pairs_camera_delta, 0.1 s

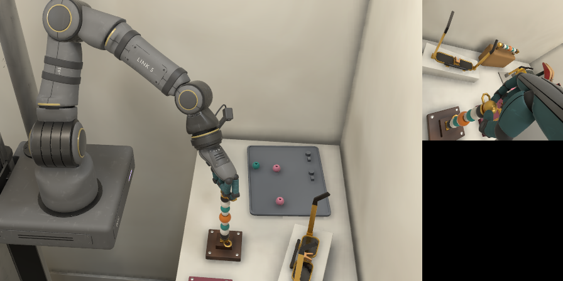R 29 112 1145, 0 76 65, 50 56 -66, 7, tips 14 26 91, 15 53 92, 5 37 53. Base. Camera 1824, 0 -76 -65

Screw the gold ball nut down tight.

position x=+0 y=+2 z=+3 rotation rx=-0.5 ry=+19.2 rz=+16.8 grip=-7 thumb thumb_x=+3 thumb_y=+18 thumb_z=-11 index index_x=+4 index_y=-19 index_z=-12 middle middle_x=+0 middle_y=+0 middle_z=+0 | base forward=+0 left=+0 turn_left=+0.0
